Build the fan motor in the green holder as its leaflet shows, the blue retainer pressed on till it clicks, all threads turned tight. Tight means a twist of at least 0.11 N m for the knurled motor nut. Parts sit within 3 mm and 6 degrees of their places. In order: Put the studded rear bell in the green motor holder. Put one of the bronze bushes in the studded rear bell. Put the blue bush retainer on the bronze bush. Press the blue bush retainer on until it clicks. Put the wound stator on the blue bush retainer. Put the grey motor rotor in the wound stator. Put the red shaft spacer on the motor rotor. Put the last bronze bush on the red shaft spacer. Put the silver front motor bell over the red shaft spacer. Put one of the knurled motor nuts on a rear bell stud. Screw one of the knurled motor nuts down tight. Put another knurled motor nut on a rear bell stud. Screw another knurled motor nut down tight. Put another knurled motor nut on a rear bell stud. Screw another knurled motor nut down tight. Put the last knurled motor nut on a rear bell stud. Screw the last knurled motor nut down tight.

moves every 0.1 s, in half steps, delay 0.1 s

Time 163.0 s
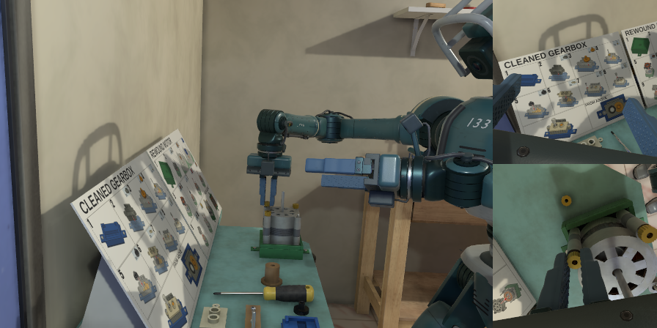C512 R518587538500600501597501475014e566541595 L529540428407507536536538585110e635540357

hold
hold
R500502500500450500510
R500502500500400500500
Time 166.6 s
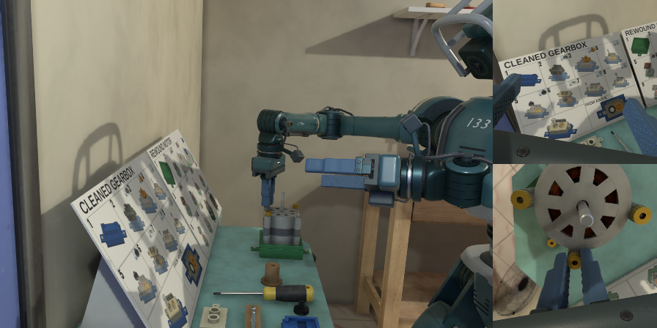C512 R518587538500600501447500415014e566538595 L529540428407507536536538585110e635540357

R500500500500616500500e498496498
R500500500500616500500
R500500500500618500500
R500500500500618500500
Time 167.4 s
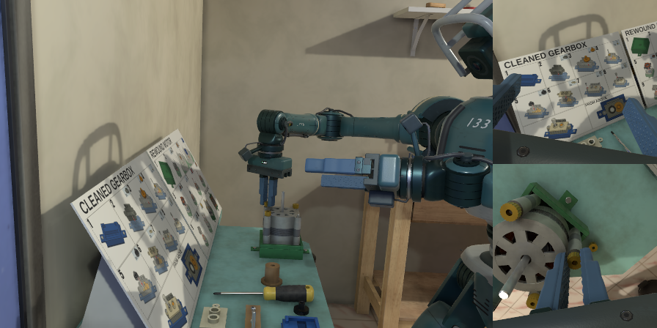C512 R518587538500600501427499569014e566539595 L529540428407507536536538585110e635540357

R500500500500618500500
R500500500500618500500
R500500500500616500500
R500500500500618500500
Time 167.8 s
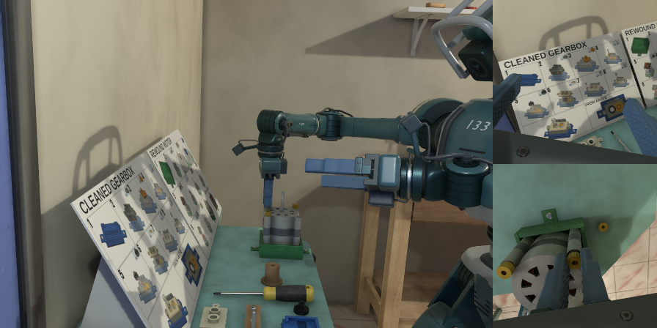C512 R518587538500600501508499600014e566539595 L529540428407507536536538585110e635541357

R500500500500618500500
R500498500500616500500
R500498500500616500500
R500498500500618500500
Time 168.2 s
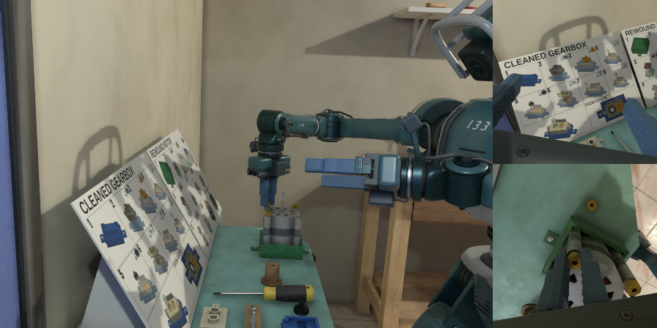C512 R518587538500600501582500557014e566540595 L529540428407507536536538585110e635541357

R500498500500618500500
R500498500500608500500
R500498500500568500500
hold
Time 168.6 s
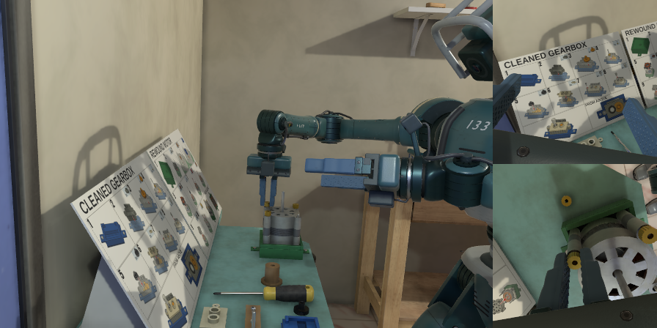C512 R518587538500600501597500475014e566541595 L529540428407507536536538585110e635541357

R500498500500504500500
hold
R500498500500492500510
R500498500500450500500e500492500
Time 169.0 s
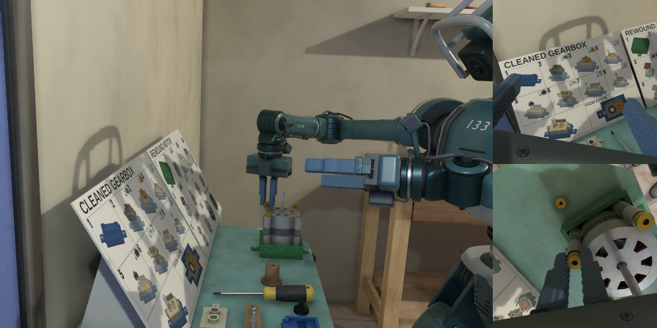C512 R518587538500600501594500465014e566541595 L529540428407507536536538585110e635541357

R500498500500406500500
R500502502500388500500
R500502502500384500500
R500500500500382500500
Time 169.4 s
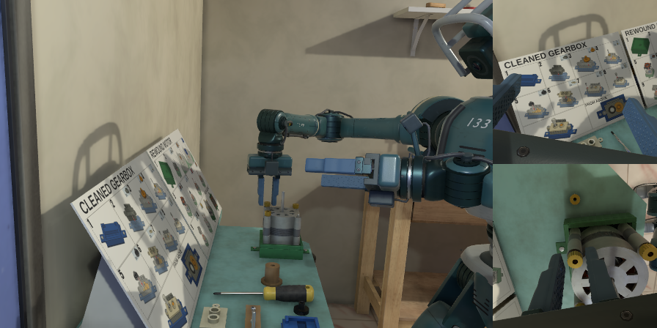C512 R518587538500600501598500522024e566540595 L529540428407507536536538585110e635540357

R500500500500382500500
R500500500500382500500
R500500500500384500500
R500500500500382500500e502490504
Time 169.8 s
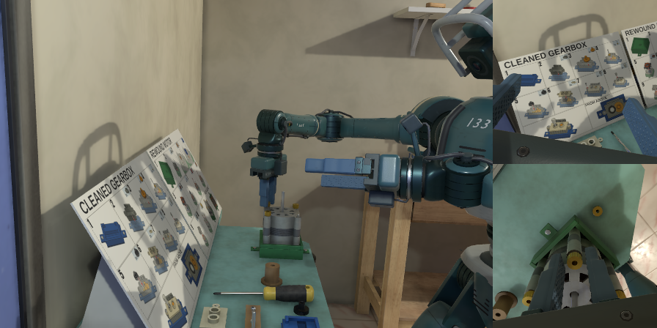C512 R518587538500600501545499589024e566540595 L529540428407507536536538585110e635540357

R500500500500384500500
R500498500498384500500
R500498498498382500500
R500500500500382500500
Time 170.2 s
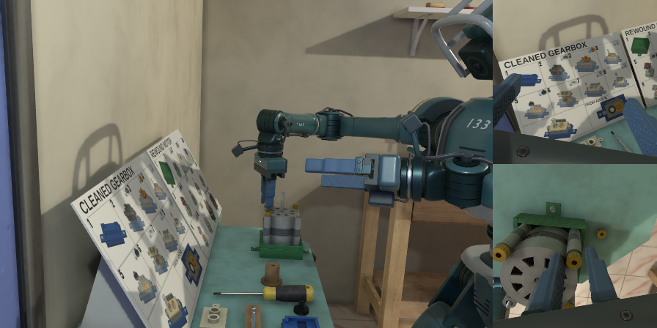C512 R518587538500600501469499595024e566538595 L529540428407507536536538585110e635540357

R500500500500384502500
R500500500500384500500
R500500500500382500500
R500500500500382500500
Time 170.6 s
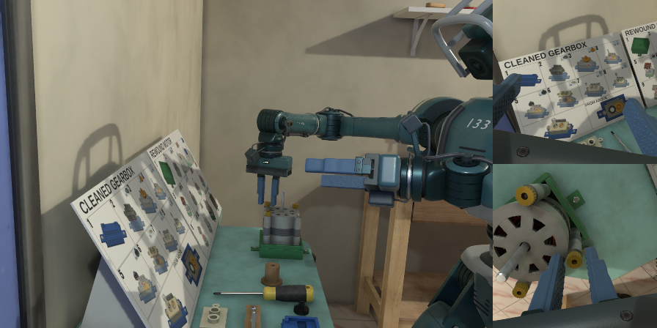C512 R518587538500600501404500526024e566538595 L529540428407507536536538585110e635540357

R500500500498384500500e502490504
R500500500500384500500
R500500500500382500500
R500500500500382500500
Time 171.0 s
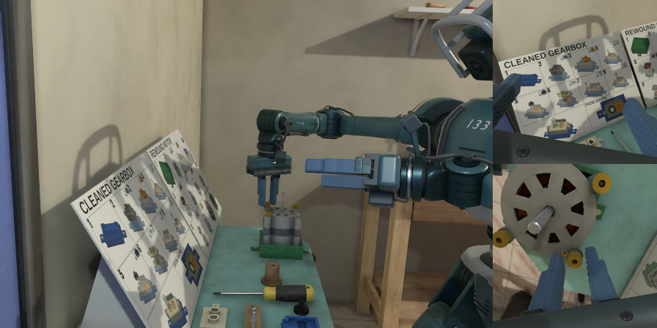C512 R518587538500600501419500442024e566537596 L529540428407507536536538585110e635541357

R500500500500384500500
R500500500500384500500
R500500500500384500500
R500500500500384500500
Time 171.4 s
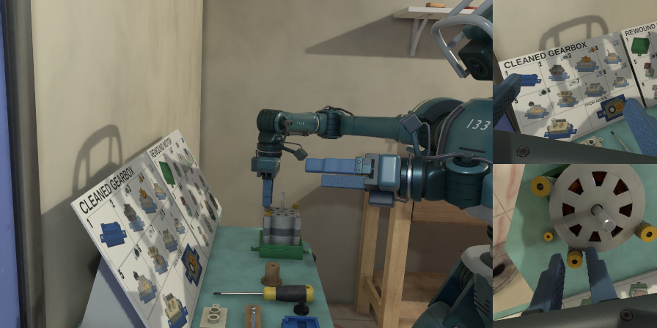C512 R518587538500600501494501400024e566537595 L529540428407507536536538585110e635541357

R500500500500398500484
R500500500500480500500
R500498500500568500500
R500498500500610500500e500496500
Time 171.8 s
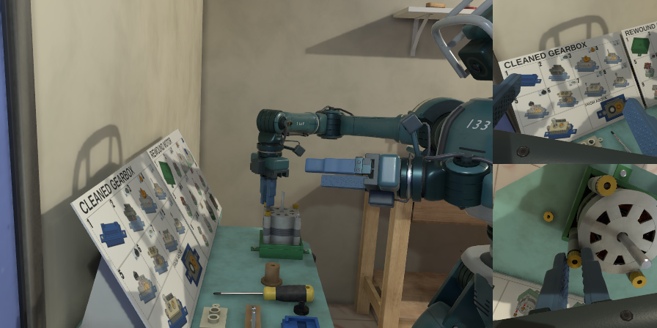C512 R518587538500600501549501413015e566537595 L529540428407507536536538585110e635541357

R500498500500618500500
R500498500500618500500
R500498500500618500500
R500498500500616500500
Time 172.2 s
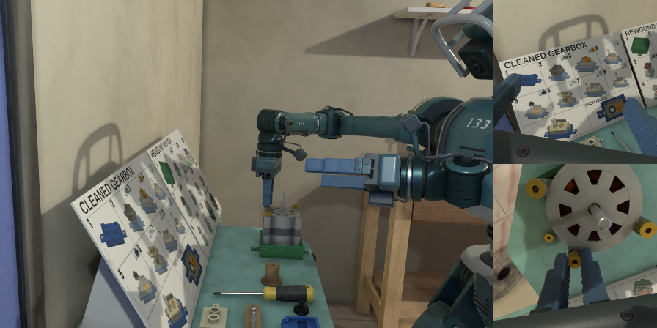C512 R518587538500600501466500406014e566537596 L529540428407507536536538585110e635540357

R500498500500618500500
R500498500500618500500
R500498500500618500500e498494498
R500498500500618498500
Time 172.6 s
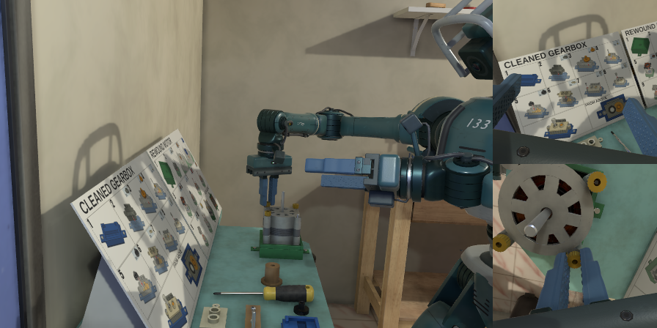C512 R518587538500600500406500466014e566538596 L529540428407507536536538585110e635540357

R500498500500618498500
R500498500500616500500
R500498500500616500500
R500498500500618500500
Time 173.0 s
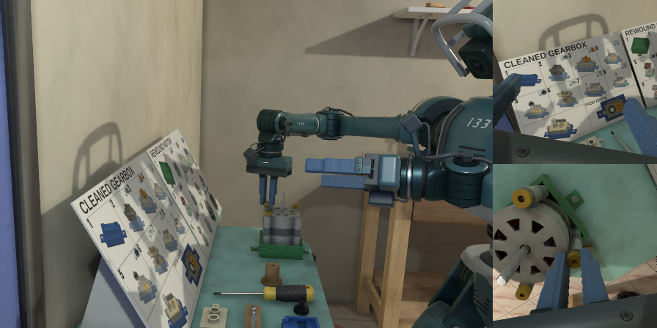C512 R518587538500600500414500552014e566538596 L529540428407507536536538585110e635540357

R500498500500618500500
R500498500500616500500
R500498500500616498500
R500498500500618498500e496496496
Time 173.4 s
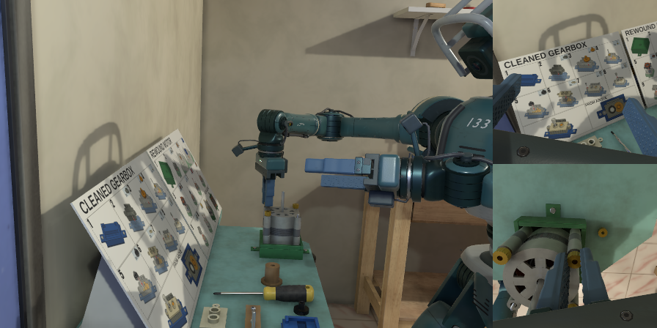C512 R518587538500600500486500599014e566539596 L529540428407507536536538585110e635540357

R500498500500618500500
R500498500500618500500
R500498500500618500500
R500498500500616500500
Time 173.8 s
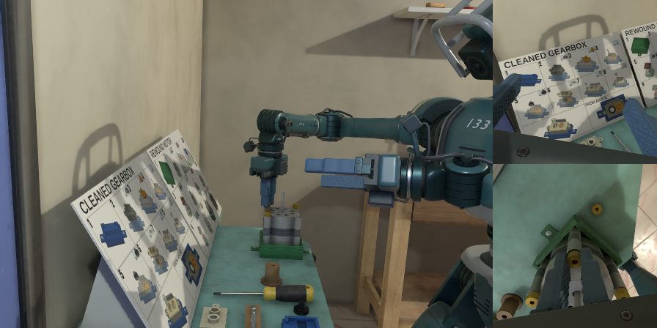C512 R518587538500600500568500574014e566539595 L529540428407507536536538585110e635540357

R500498500500616498500
R500498500500618498500
R500498500500610498500
R500498500500568500500
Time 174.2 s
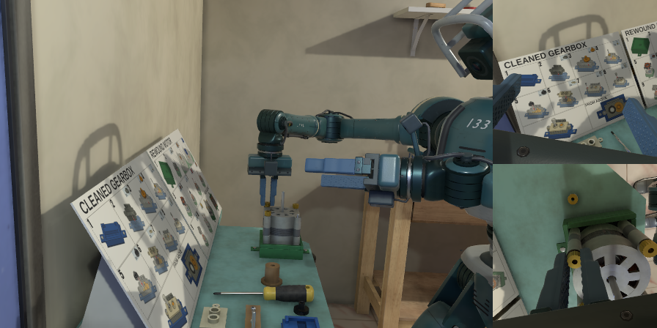C512 R518587538500600500600500494014e566540595 L529540428407507536536538585110e635540357

hold
hold
hold
R500498500500452500510e500490502
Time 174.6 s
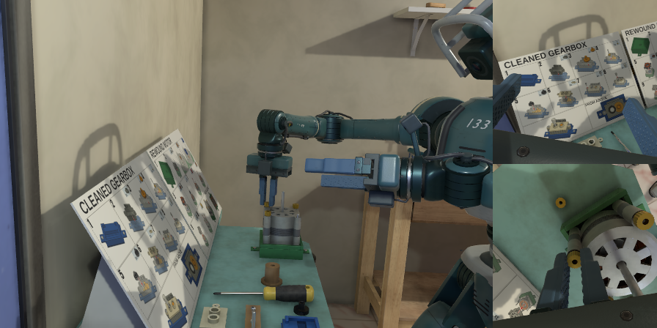C512 R518587538500600500594500465014e566541595 L529540428407507536536538585110e635540357

R500498500500402500500
R500498502502384500500
R500500500500382500500
R500502500500382500500
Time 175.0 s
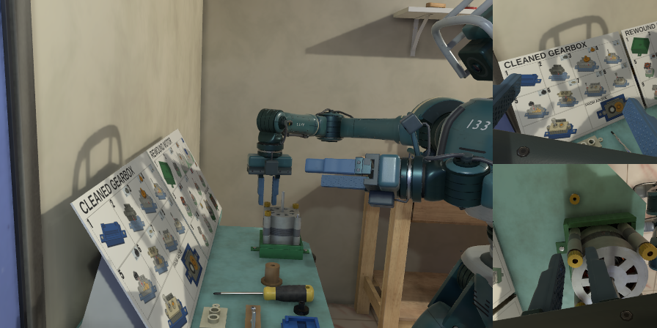C512 R518586538500600501598500522024e566539595 L529540428407507536536538585110e635541357

R500502500500384500500
R502500500500384500500
R500500500500382500500
R500500500500382502500e502494502
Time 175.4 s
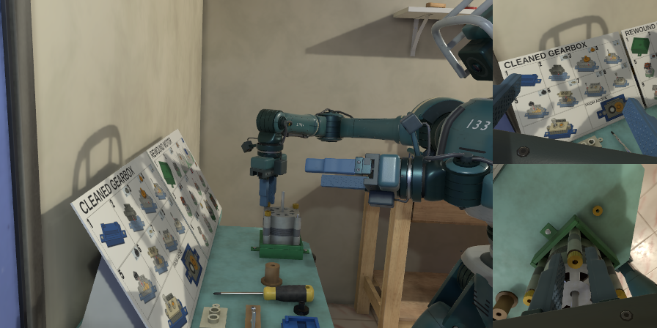C512 R518586538500600501545499589024e566539595 L529540428407507536536538585110e635541357

R500500500498384502500
R500500500500384500500
R500502500500384500500
R500500500500382500500
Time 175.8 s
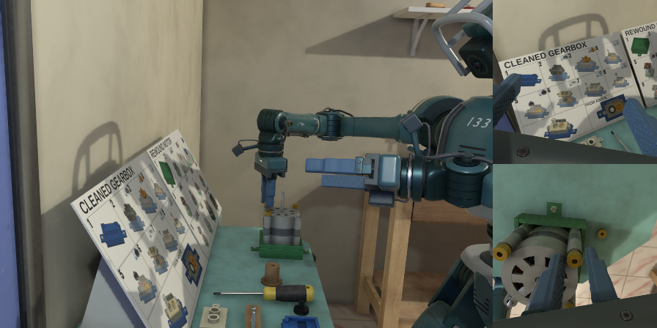C512 R518586538500600501460499591024e566539595 L529540428407507536536538585110e635540357

R500500500500382500500
R500498500500384500500
R500500500500384500500
R500500500500382500500e502492504
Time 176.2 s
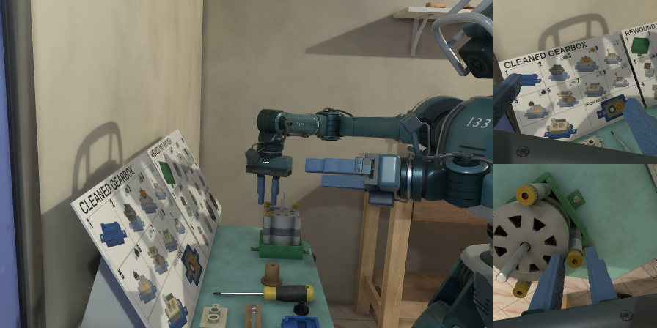C512 R518586538500600501404500526024e566538595 L529540428407507536536538585110e635540357

R500500500498382500500
R500498500498384500500
R500500500500384500500
R500500500500382500500
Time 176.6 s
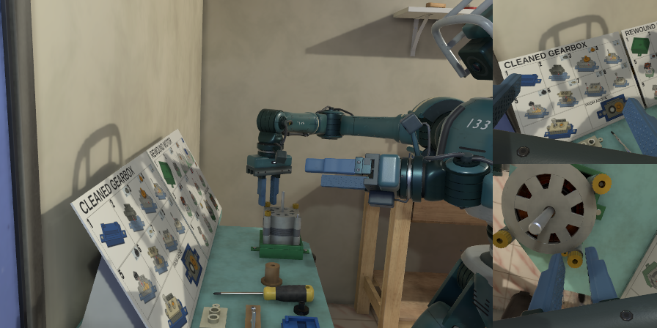C512 R518586538500600500419500442024e566537596 L529540428407507536536538585110e635540357

R500500500500382500500
R500500500500384502500
R500500500500384502500e498492498
R500500500500382500500
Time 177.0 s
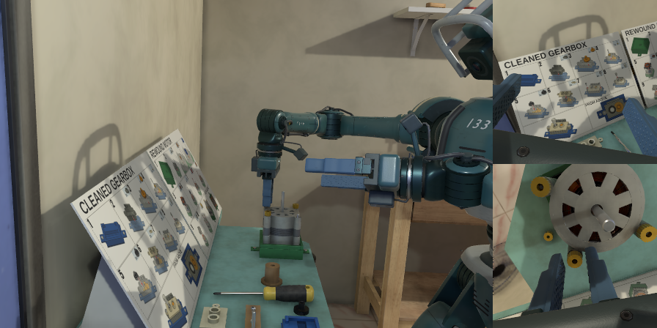C512 R518586538500600500493500400024e566538596 L529540428407507536536538585110e635540357

R500500500500398500484
R500500500500480500500
R498500500500570500500
R500500500500610500500
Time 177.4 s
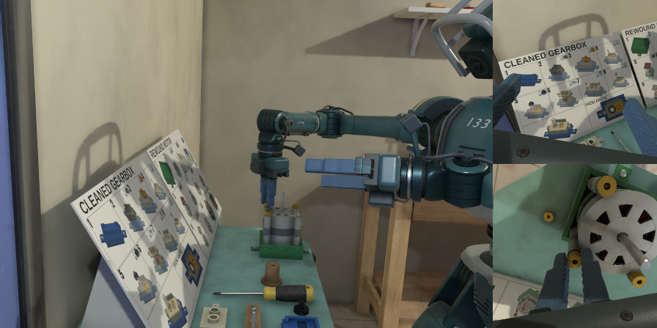C512 R518587538500600500549500413014e566537596 L529540428407507536536538585110e635540357

R500500500500618500500
R500500500500618500500
R500500500500618500500
R500500500500616498500e498496498
